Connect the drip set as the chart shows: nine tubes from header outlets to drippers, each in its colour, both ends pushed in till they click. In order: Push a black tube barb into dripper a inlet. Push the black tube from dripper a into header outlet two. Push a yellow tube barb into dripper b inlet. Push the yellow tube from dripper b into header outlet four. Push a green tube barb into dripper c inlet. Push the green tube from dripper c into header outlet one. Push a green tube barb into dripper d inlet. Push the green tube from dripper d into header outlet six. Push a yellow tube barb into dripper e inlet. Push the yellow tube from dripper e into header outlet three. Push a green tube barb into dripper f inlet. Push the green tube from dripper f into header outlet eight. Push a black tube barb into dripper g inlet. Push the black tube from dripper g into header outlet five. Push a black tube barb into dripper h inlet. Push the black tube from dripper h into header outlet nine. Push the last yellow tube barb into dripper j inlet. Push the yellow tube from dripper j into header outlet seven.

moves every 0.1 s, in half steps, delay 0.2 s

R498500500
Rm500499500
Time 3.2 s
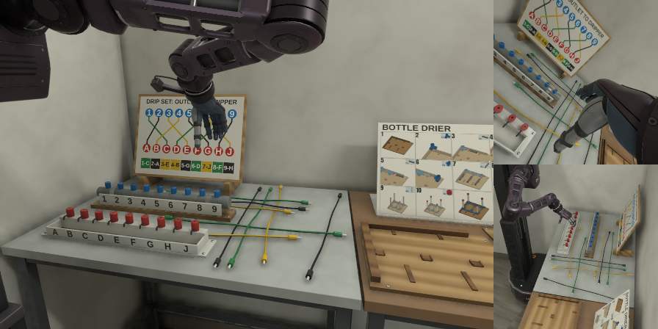C516 R475541438500600500522500597081t513490603i518589604m503590605r489590602l476588586e516484366

Ri498500500m500484499r500491501l500498501
Ri496500500m500463488r500464495l502480506
Ri496500500m501453468r502446473l505455497
Ri497500500m502465463r502457456l506449473
Rl503468461
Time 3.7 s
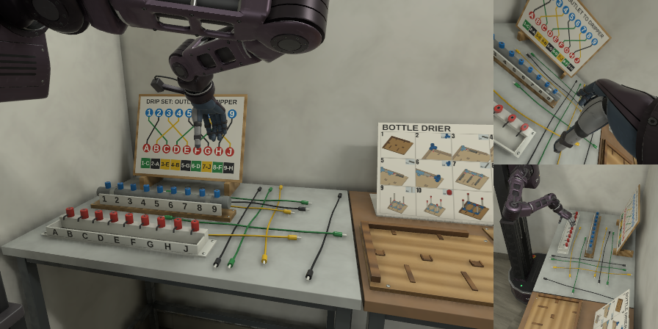C516 R475541438500600500523500597068t513490603i514589604m504552592r490553596l478565591e516484366

Rm501496489r501497482l501490471
Rm500499495l500500486
Rt500501500i500499500m500500496r500501496
R500508506500492500500t500508501i500491500r500501496
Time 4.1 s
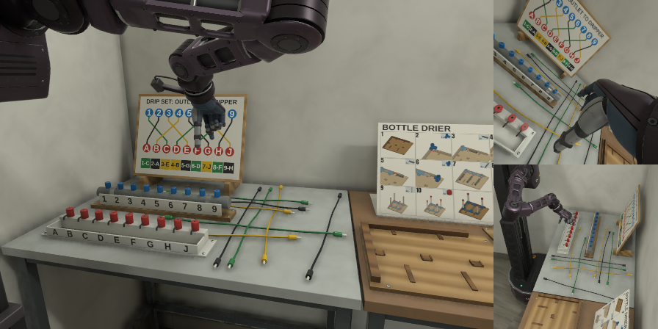C516 R475541438500600500523500597061t513489603i513589604m505536566r492533559l482532553e516484366

R507520514500478500500t500512496i500486493
R511530517500468500500t500514490i500485487
R513534519500464500500t500512487i500489488
R513532519500464500500t500510490i500490493
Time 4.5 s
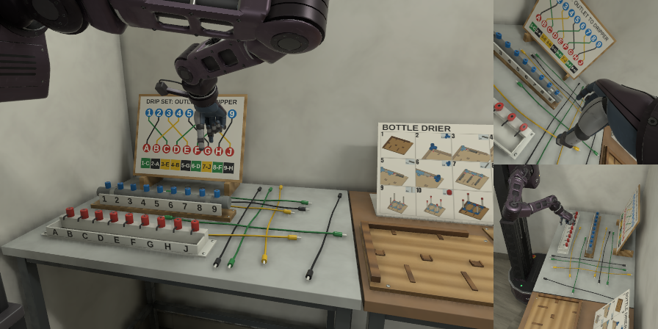C516 R477545440500600500509500600040t513502600i513573598m505536563r492534556l482532551e516484365

R511532519500464500500t501511495i501489498
R511532519500464500500t501511498i501489500
R511532519500466500500t501510499i501495500
R513532519502466500500t500504500i500499500
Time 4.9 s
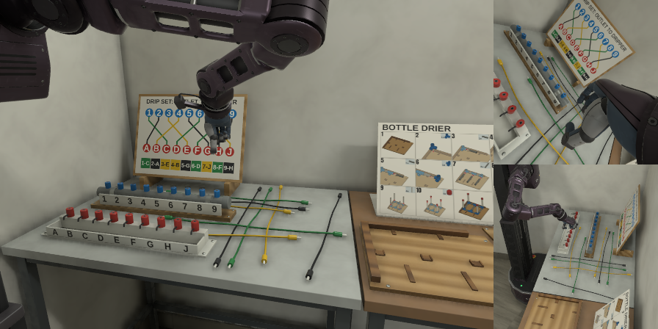C516 R480552444500600499483501599020t514516591i514560591m505536563r492534555l482532551e515486366

R513532519502464500500t500502499i501494498m500500498r500500499l501501499
R513532519500464498500t500498500i500498500m500500499r500499500
R513532519500464498500t500502500r500500501
R507524516500474500500t501507498i501494498r500500499
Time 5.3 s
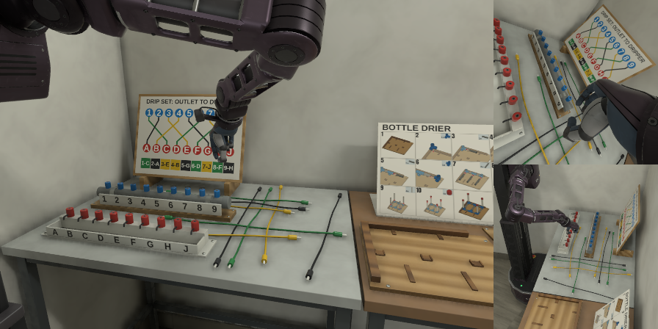C516 R483559448500600500459500591013t514520590i515555591m505536561r492534555l482533550e515489370

R500510508502488500500t501514495i502487494m500500498r500500497l500500498
R498502500t500502500i500498500m500500501r500500499l500499500
Rt500496502i499507503r500500501l500500501
hold
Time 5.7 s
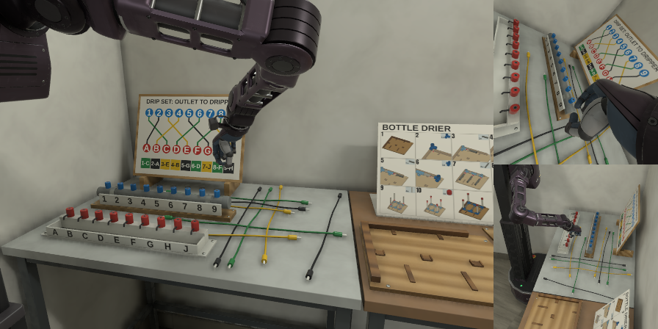C516 R484562450500600500449500586002t515528588i516549589m505536561r492533554l482533549e515491373

Rl500500501
hold
R496498500t500499500
hold
hold
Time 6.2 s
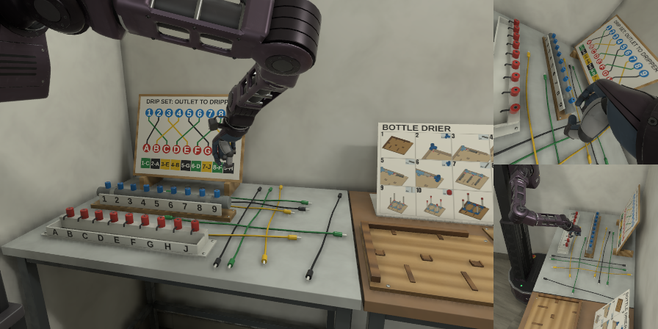C516 R484562450500600500449500586011t515523590i515556592m505536562r492534555l482533550e515491372

hold
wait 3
R513514509501510490500
R529526518501520482500
R535532522503526478500
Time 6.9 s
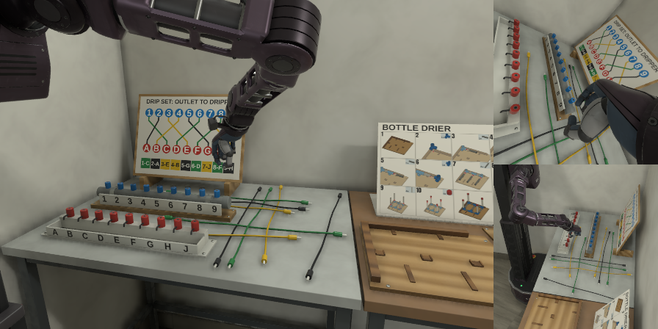C516 R486564451504600501453501588011t515523590i515556592m505536562r492534555l482533550e514492373

R538532524505528478500
R536532524505528478500
R533530522505526478500
R521518515503516484500
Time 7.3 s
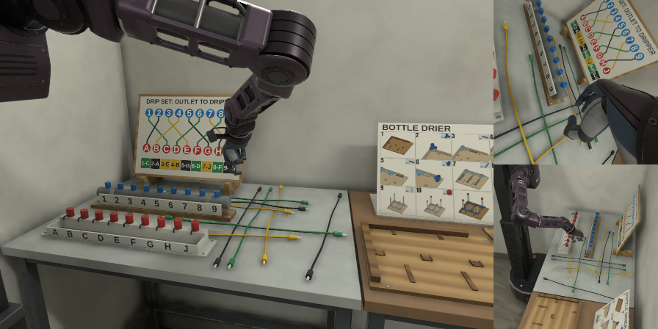C516 R495570456519598500471505596011t515523590i515556592m505536562r492534555l482533550e513497376

R506506506
hold
hold
B501499500
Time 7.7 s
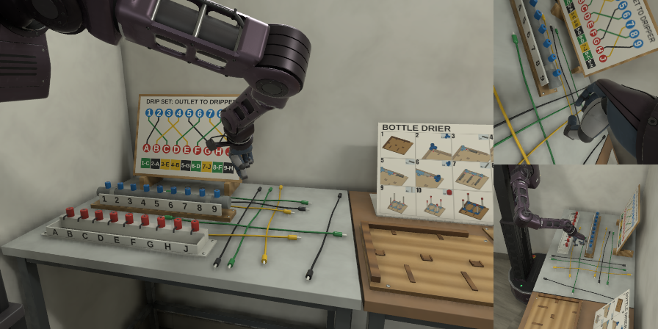C516 R497572457524597500476506597011t515523590i515556592m505536562r492534555l482533550e512500377

B507494499
B519484498
B531474497
B538467496
B538467496
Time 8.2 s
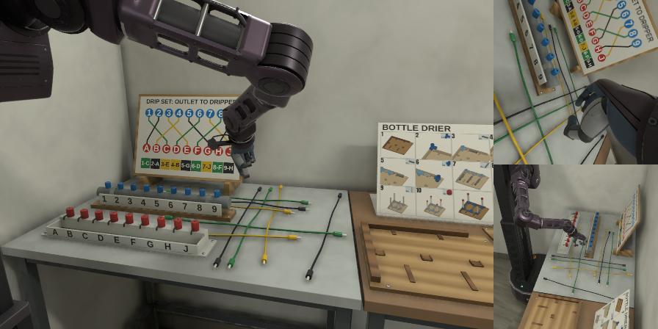C516 R503571461525597501477505597011t515523590i515556592m505536562r492534555l482533550e519500382

B532472496
B521482497
hold
hold
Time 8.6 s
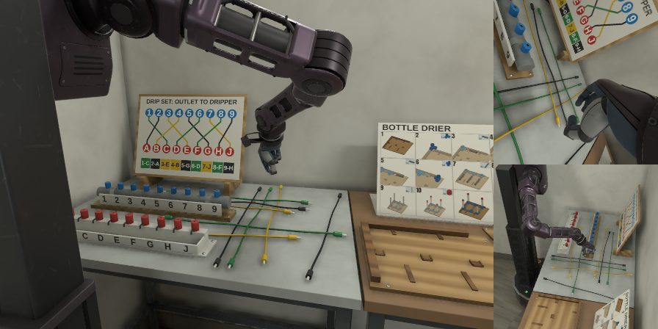C516 R520573471524597500478506597011t515523590i515556592m505536562r492534555l482533550e534500391

hold
hold
hold
hold
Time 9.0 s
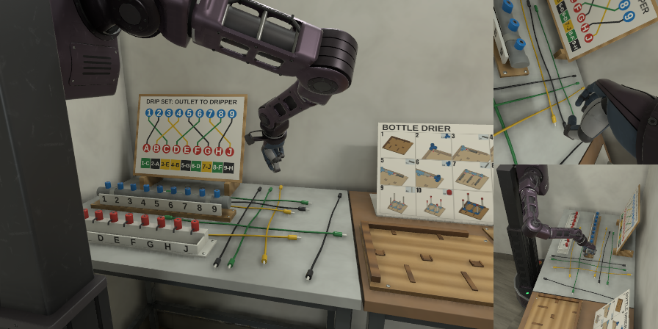C516 R519572471525597500478506597011t515523590i515556592m505536562r492534555l482533550e534500391

hold
hold
hold
hold
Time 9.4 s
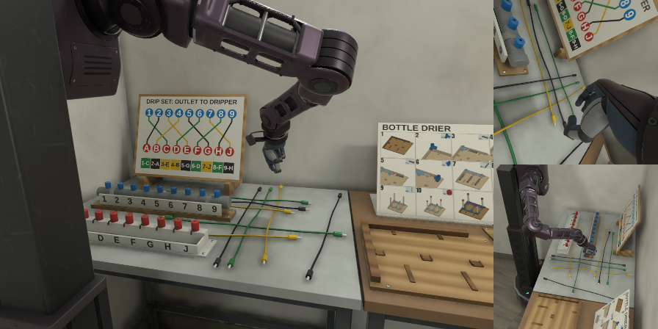C516 R520572471524597500478506597011t515523590i515556592m505536562r492534555l482533550e534500391

R523514515501512490500
R546530529503524480500
R556538535505530476500
R558538537504532474500
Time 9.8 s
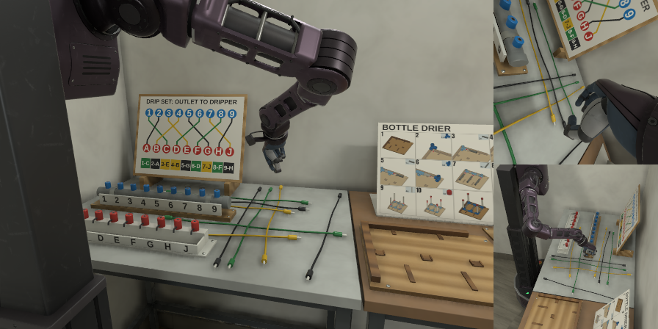C516 R525575474530595499486506599011t515523590i515556592m505536562r492534555l482533550e532503393

R558536537504532474500
R556538537504530474500
R552544533505528476500
R546550529503524480500
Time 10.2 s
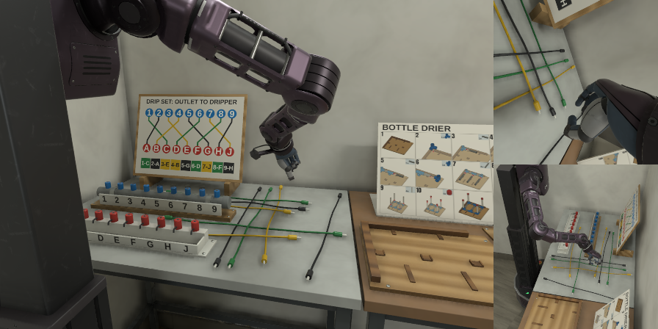C516 R536582480544590493506504600011t515523590i515556592m505536562r492534555l482533550e526513402

R533560520503518484500
R519562513501510488500
R506548504502506494500
R500526500
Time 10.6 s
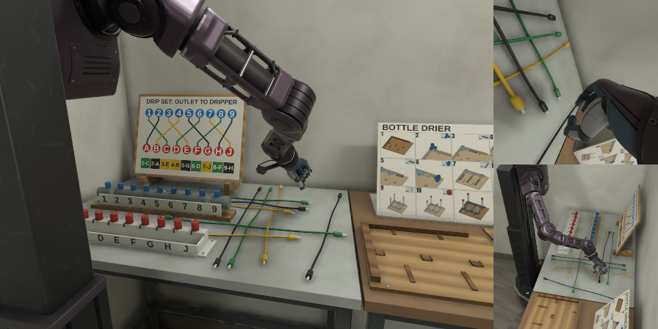C516 R545593486553584488521501598011t515523590i515556592m505536562r492534555l482533550e516522411

R498512498
R498506498
R498502500
hold
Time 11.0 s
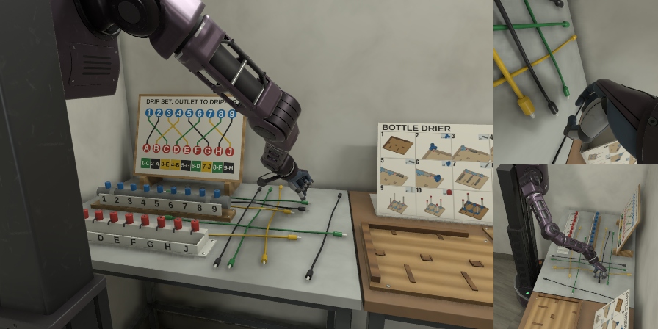C516 R546599486554583487523500597011t515523590i515556592m505536562r492534555l482533550e513524413

hold
hold
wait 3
R492526498500494508500
R488550499503490514500
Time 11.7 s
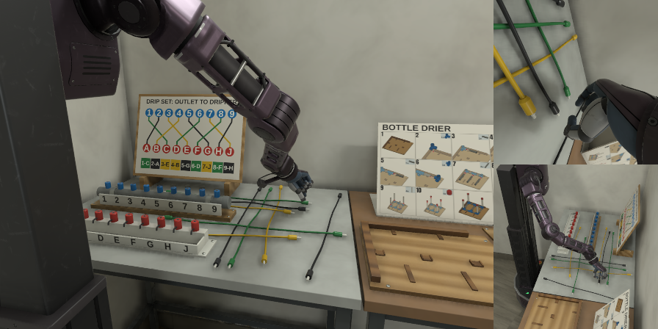C516 R546599486554583487523500597011t515523590i515556592m505536562r492534555l482533550e513524413

R488548499503492510500
R494532498
R498518498
R498510498
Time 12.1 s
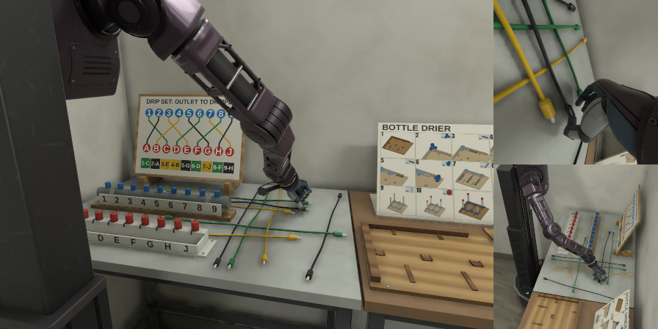C516 R544609486549587491518500598011t515523590i515556592m505536562r492534555l482533550e509528415

hold
hold
Rt500505500i500495500
hold
hold
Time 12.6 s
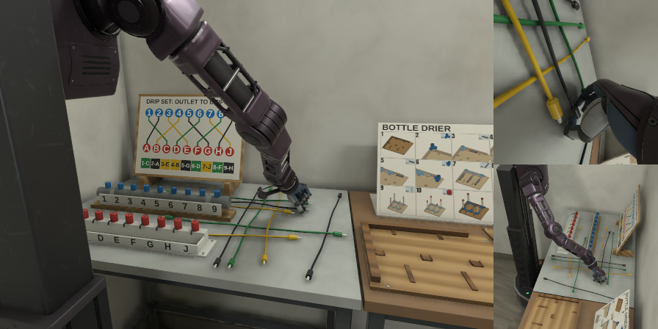C516 R544609486549586491519500598011t515523590i514556591m505536562r492534555l482533550e507528416

Ri501495500
hold
Rt500501500i501495500
Rt500500499i500498499
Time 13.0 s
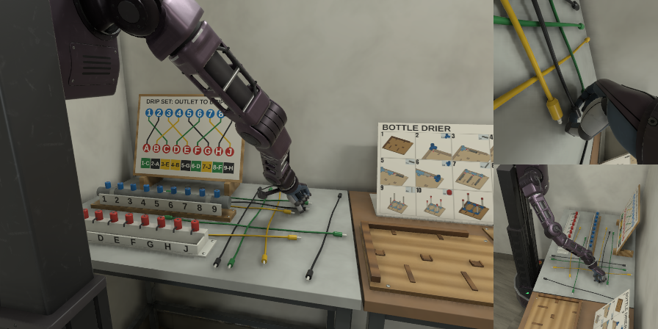C516 R544609486549587491518500598004t515527590i515551591m505536562r492534555l482533550e507528416

Rt501506497i501494497m500500498r500500498l500500498
Rt502511494i502490494m500500497
Rt501509495i501492495r500500497l501500498
Rt501507497i501493497m500500497l501500498
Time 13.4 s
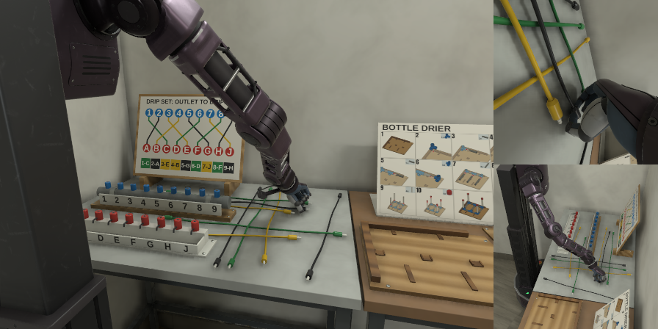C516 R544609486549587491519500598002t515528589i516549591m505536561r492534554l482533549e507528416

Rt500505498i501494497r500500498
Rt500502499i500497499m500500497r500500498l500500498
Rt500504498i501496498r500500498l500500498
Rt501503499i501497499m500500497r500500498
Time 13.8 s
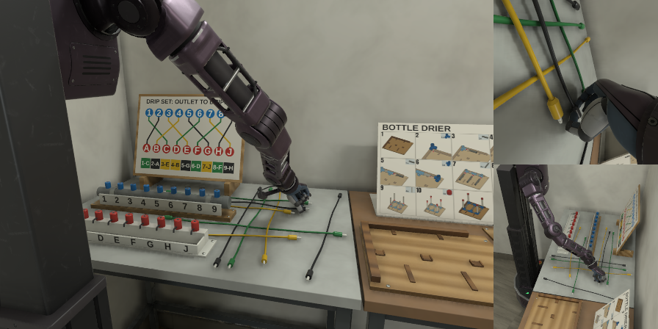C516 R544609486549586491519500598002t515528589i515549591m505536557r492533551l483533547e507528416

R498496500r500500498l500501498
R498478502m500500498r500501498
R496454504500498502500t500503499m500501498
R494428508502498504500t500505499i500494498l500501499e554460473
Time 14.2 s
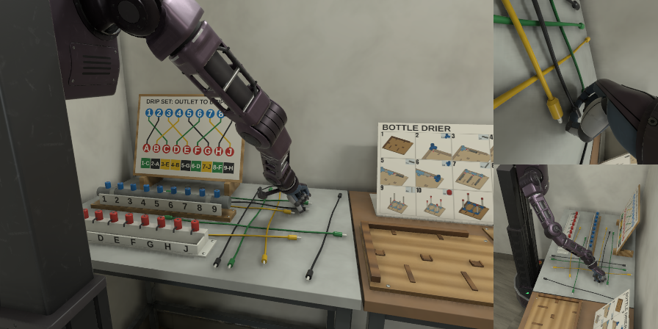C516 R544608486549586491518500598003t515528589i516549591m505536555r492534549l482534544e509528415

R491408513504500506500t500506498r499501499
R489396519504500508500t501507497i501493497l500501499
R487386521507500510500t501509496i502492495
R487382523507498510500t501510496i502490495r500501499
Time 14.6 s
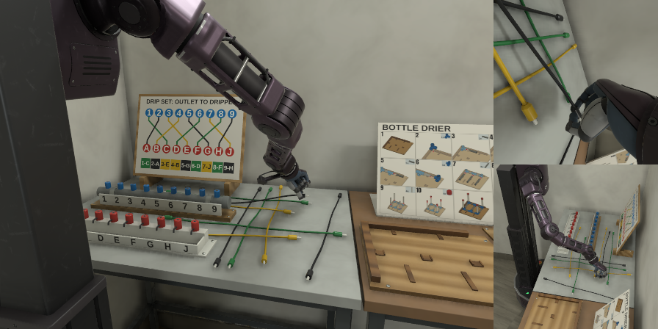C516 R543591489546588493518498598002t515528590i515549591m505537553r491535548l482535543e519519410

R487384523507498510500t502511495i502489494
R487384523505500510500t502512494i502488493
R487384523505500510500e526448500
R487382523506500508500r500501500e522448503
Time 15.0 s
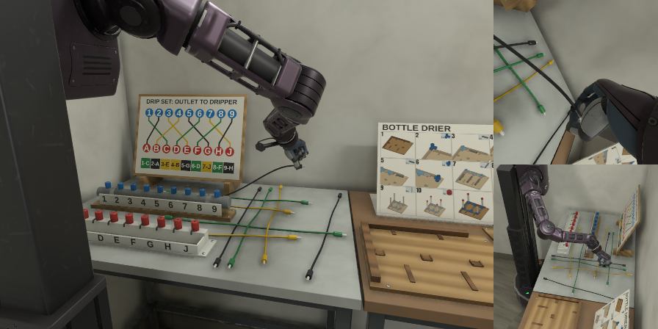C516 R541570493541591497517495598002t515529590i516548591m505537553r492536547l482535543e527509407

R489382523506500508500
R487384521507500510500t501510495i502490494
R487384523507498510500t501506498i501494497m500501499
R487384523504498508500t501504498i501495497
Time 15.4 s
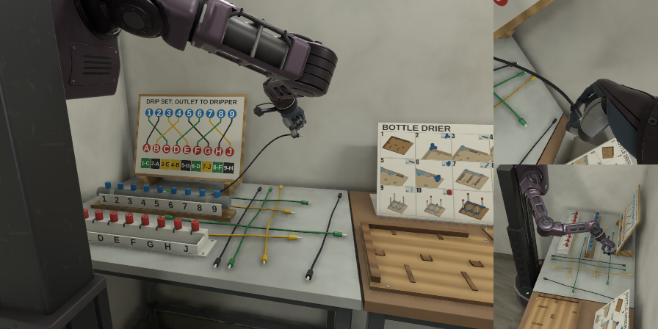C516 R538543499534594502518491598002t515529590i515548591m505537553r492536547l482535543e530499408

R487384521504500508500
R485392517505502510500
R483406513505504514500
R480432501503508518500e503464514
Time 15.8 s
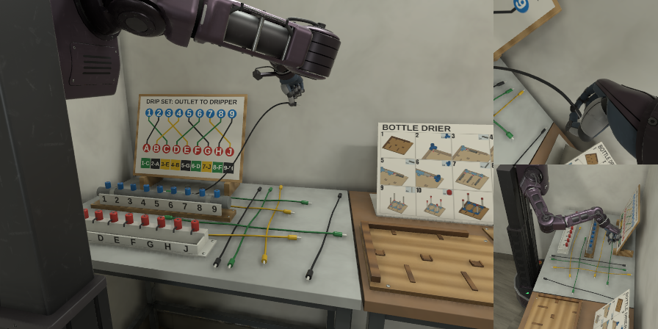C516 R536522503529595505518489598003t515528590i515548591m505538552r492536547l482535543e531492412

R477460487499514520500e508464498
R474484474497522524500e511468485
R470502466496526528500e511474481
R470508464494526530500t500506498e511474479
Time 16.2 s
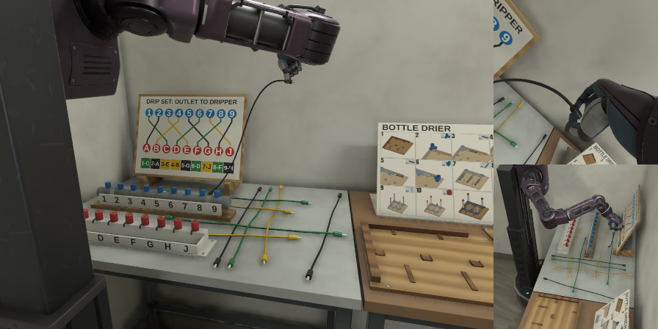C516 R532510502517598505526491596003t515528590i515548591m505538552r492536547l482535543e532485413

R470510464494526532500t500508497i501493496e511474477
R470510464494526530500t501509497i502492496e510480473
R468512464494526530500t502510496i502491495e510476473
R468512462494526530500t502508496i502492495e509480475
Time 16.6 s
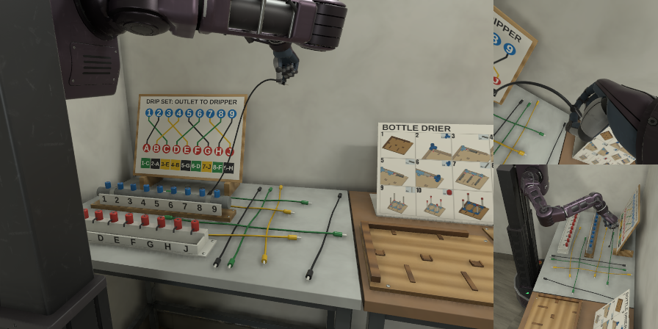C516 R525512495496600500545502589003t514528590i515548591m505538552r492536547l482535543e534480409

R470510462496526530500t501509496i501490494e508484473
R468510464496524530500t501511495i501489493e508492469
R464512466496522532500t501509496i501490494e506498474
R452516469496514534500t501508497i501492496e505506476
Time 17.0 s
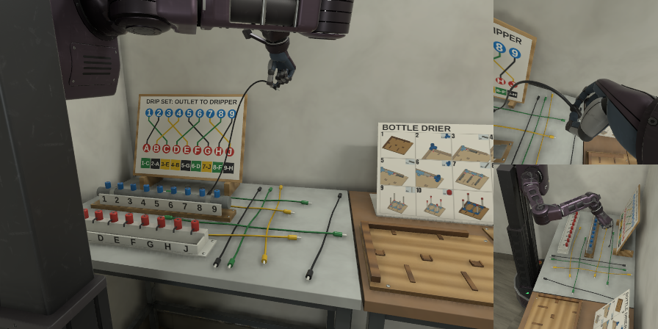C516 R518515487474597499559516579002t515529590i516548591m505538552r492536547l482535543e536477403

R438516474500508536500t502506498i500493496e505508476
R425518481504502536500t501505498i501494497e503512480
R415520483506496538500
R411520485506494540500t500507497i501493496
